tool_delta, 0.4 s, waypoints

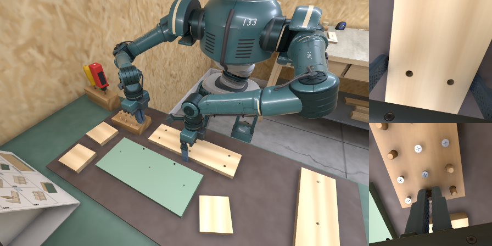R -197 515 557, 0 100 0, 48 0 88, 6. L 21 555 435, 0 100 -1, 48 1 88, 110. Base. Camera 1429, -1 70 72, 100 2 0

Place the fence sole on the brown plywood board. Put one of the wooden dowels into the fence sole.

R499500478500500500494 L493493470499500485500 B500500500
